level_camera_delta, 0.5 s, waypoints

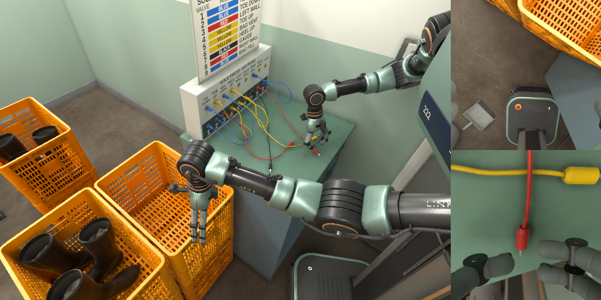R 378 784 775, 23 95 -20, 83 -8 55, 18, tips 0 -18 129, 12 17 130, -12 17 131. L -71 659 379, 0 100 0, 17 0 99, 126, tips 0 75 145, 12 -74 147, -12 -74 147. Base. Camera 823, -1 72 69, 100 2 0

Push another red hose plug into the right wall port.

R502534501501494500501t500500500i500500500m500500500 L500500500 B500500500
